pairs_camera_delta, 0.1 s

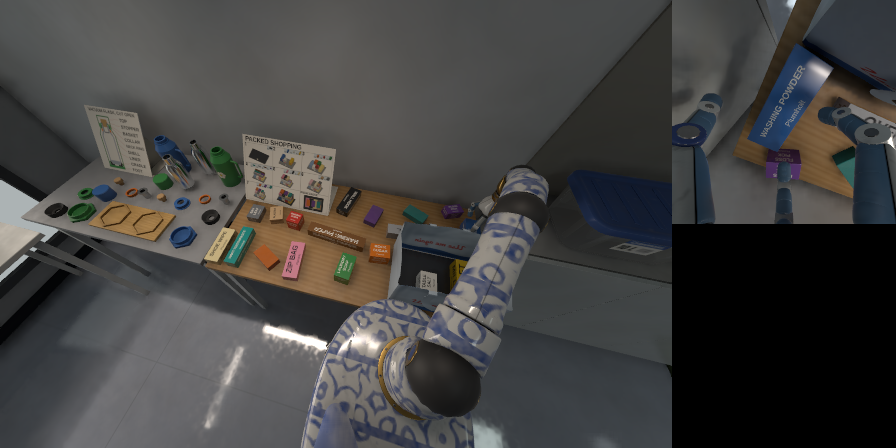R 565 1 890, 1 57 82, -95 -24 18, 108, tips 0 -82 146, 45 26 147, -45 26 147. Base. Camera 846, 0 -56 -83

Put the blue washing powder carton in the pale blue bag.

position x=-1 y=+4 z=+5 rotation rx=+0.2 ry=+0.2 rz=+0.0 grip=+1 thumb thumb_x=+0 thumb_y=-1 thumb_z=+0 index index_x=+0 index_y=+0 index_z=+0 middle middle_x=+1 middle_y=-1 middle_z=+0 | base forward=+0 left=+0 turn_left=+0.0
